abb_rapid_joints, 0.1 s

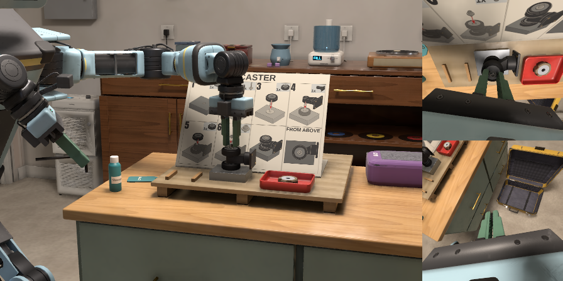R joints 151 36 -115 122 -106 40 48, 515 -38 872, 41 49 -77, 76 -65 0, 4. L joints 117 71 -78 88 87 -93 107, 525 496 803, 1 -1 -100, 100 0 1, 20. Torso joints 271. Base. Camera 1309 -791 1154, -54 81 -23, 84 55 -1
T_ROB_R: MoveAbsJ [151.5,35.7,-114.7,122.4,-105.9,40.2,47.5], vmax, fine, tool0;
T_ROB_R: g_MoveTo 4.3;
T_ROB_L: MoveAbsJ [116.9,71.3,-78.3,88.4,87.5,-92.9,106.9], vmax, fine, tool0;
T_ROB_L: g_MoveTo 19.6;
Set_torso [271.2];
Set_base [0.0,0.0,0.0];

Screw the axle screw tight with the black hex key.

T_ROB_R: MoveAbsJ [151.7,35.7,-114.6,122.4,-105.7,40.3,47.4], vmax, fine, tool0;
T_ROB_R: g_MoveTo 0.1;
T_ROB_L: MoveAbsJ [118.0,71.2,-79.3,88.1,88.0,-93.0,136.3], vmax, fine, tool0;
Set_torso [270.0];
